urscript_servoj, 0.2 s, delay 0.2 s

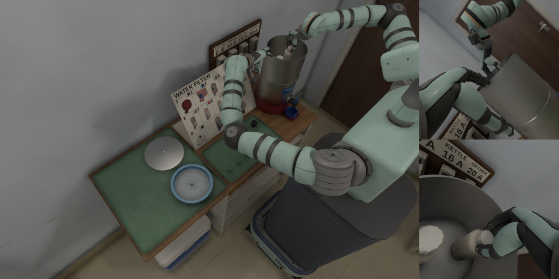R joints 90 69 -78 108 97 -105 128, 527 -260 1121, 0 0 -100, 82 -57 0, 25, tips 13 21 104, 18 58 105, 3 58 105. L joints 69 26 -45 71 131 -58 -39, 534 -85 1128, 3 -58 -81, -4 81 -59, 81, tips 13 10 103, 18 -84 106, 4 -89 105. Torso joints 323. Base. Camera 31 680 1870, 41 -37 -83, -67 -75 0
servoj([1.5707, 1.1974, -1.3692, 1.8831, 1.6853, -1.8390, 2.2369]) # right
rq_move(177) # right
set_thumb([0.013, 0.021, 0.104]) # right
set_index([0.018, 0.058, 0.105]) # right
set_middle([0.003, 0.058, 0.105]) # right
servoj([1.2005, 0.4551, -0.7817, 1.2399, 2.2878, -1.0155, -0.6721]) # left
rq_move(0) # left
set_thumb([0.013, 0.010, 0.103]) # left
set_index([0.018, -0.084, 0.106]) # left
set_middle([0.004, -0.089, 0.105]) # left
set_torso([0.323])
set_base([0.000, 0.000, 0.0000])

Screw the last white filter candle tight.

servoj([1.3876, 1.3371, -1.1913, 1.9083, 1.5779, -1.3388, 1.3299]) # right
rq_move(158) # right
set_thumb([0.013, 0.017, 0.105]) # right
set_index([0.018, 0.061, 0.105]) # right
set_middle([0.003, 0.062, 0.105]) # right
servoj([1.2013, 0.4510, -0.7894, 1.2318, 2.2830, -1.0204, -0.6737]) # left
rq_move(35) # left
set_thumb([0.013, 0.011, 0.103]) # left
set_index([0.018, -0.074, 0.107]) # left
set_torso([0.324])
set_base([0.000, 0.000, -0.0001])
